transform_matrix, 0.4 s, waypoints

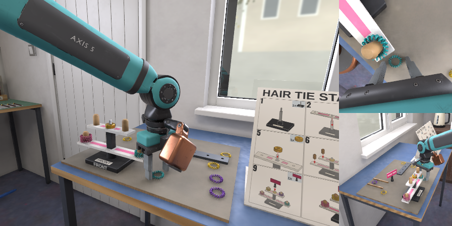R 530 -347 786, 0 0 -100, 91 -42 0, 52. Camera 124 -531 1059, 91 35 -23, 36 -93 3
matrix: 0.420 0.908 0.002 0.530 0.908 -0.420 0.004 -0.347 0.005 0.000 -1.000 0.786; gripper: 0.052

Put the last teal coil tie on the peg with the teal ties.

matrix: 0.420 0.907 0.003 0.530 0.907 -0.420 0.004 -0.346 0.004 0.001 -1.000 0.782; gripper: 0.033
